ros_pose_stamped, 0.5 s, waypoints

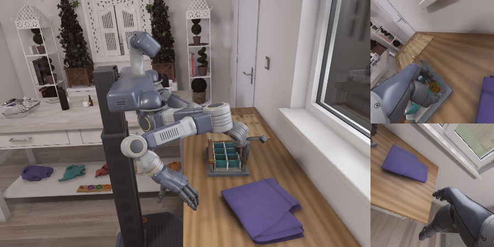R 140 -527 202, 0 0 -100, 96 -27 0, 96, tips 15 -12 123, 21 106 124, 4 106 125, -13 107 122, -28 104 102. L 500 -161 93, 2 3 -100, -46 -89 -4, 33, tips 15 -23 124, 24 -71 125, 6 -71 125, -10 -40 66, -22 -39 60. Base. Camera 113 -1178 755, 10 91 -40, 99 -13 -5
right_pose: {position: {x: 0.1399, y: -0.5267, z: 0.2018}, orientation: {x: -0.796, y: -0.606, z: -0.001, w: 0.000}}
right_gripper: {position: 0.0960}
right_thumb: {thumb_x: 0.0150, thumb_y: -0.0121, thumb_z: 0.1231}
right_index: {index_x: 0.0211, index_y: 0.1057, index_z: 0.1242}
right_middle: {middle_x: 0.0040, middle_y: 0.1063, middle_z: 0.1253}
right_ring: {ring_x: -0.0125, ring_y: 0.1067, ring_z: 0.1216}
right_little: {little_x: -0.0281, little_y: 0.1044, little_z: 0.1022}
left_pose: {position: {x: 0.4996, y: -0.1615, z: 0.0925}, orientation: {x: -0.971, y: 0.237, z: -0.007, w: 0.019}}
left_gripper: {position: 0.0326}
left_thumb: {thumb_x: 0.0152, thumb_y: -0.0231, thumb_z: 0.1241}
left_index: {index_x: 0.0241, index_y: -0.0705, index_z: 0.1251}
left_middle: {middle_x: 0.0065, middle_y: -0.0708, middle_z: 0.1254}
left_ring: {ring_x: -0.0095, ring_y: -0.0402, ring_z: 0.0660}
left_little: {little_x: -0.0215, little_y: -0.0387, little_z: 0.0599}
base: {forward: 0.0000, left: 0.0000, turn_left: 0.000}

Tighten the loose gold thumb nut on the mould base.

right_pose: {position: {x: 0.1399, y: -0.5269, z: 0.2016}, orientation: {x: -0.795, y: -0.607, z: -0.001, w: 0.001}}
left_pose: {position: {x: 0.5005, y: -0.1617, z: 0.0919}, orientation: {x: -0.967, y: 0.254, z: -0.006, w: 0.020}}
left_gripper: {position: 0.0243}
left_thumb: {thumb_x: 0.0152, thumb_y: -0.0271, thumb_z: 0.1241}
left_index: {index_x: 0.0241, index_y: -0.0665, index_z: 0.1251}
left_middle: {middle_x: 0.0065, middle_y: -0.0658, middle_z: 0.1254}
left_ring: {ring_x: -0.0096, ring_y: -0.0402, ring_z: 0.0661}
left_little: {little_x: -0.0214, little_y: -0.0386, little_z: 0.0599}
base: {forward: 0.0000, left: 0.0000, turn_left: -0.001}
